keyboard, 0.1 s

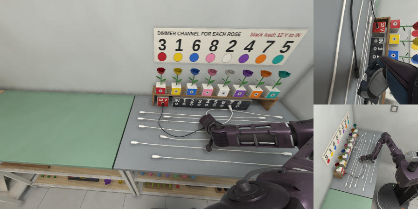R 274 514 395, 58 69 43, -57 -3 82, 11, tips 14 23 91, 15 56 92, 5 37 63, -8 34 55, -18 33 50. Base. Camera 542, 0 68 73, 100 0 0

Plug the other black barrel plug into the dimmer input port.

> a2 f7 w2 e4 x1
